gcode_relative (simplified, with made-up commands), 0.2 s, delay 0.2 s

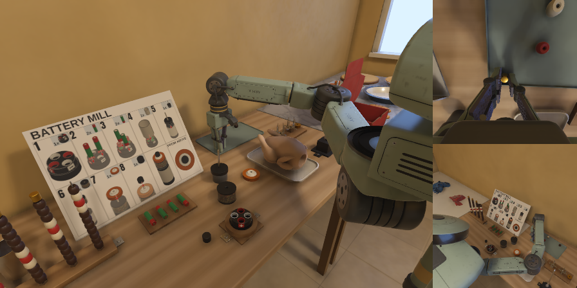R 778 -109 27, 0 0 -100, 1 -100 0, 14. Base. Camera 153 421 510, 67 -55 -50, -65 -75 -5

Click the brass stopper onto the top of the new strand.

G91 G1 X-0.9 Y3.9 Z18.3 A0.0 B0.0 C0.0 S7.3
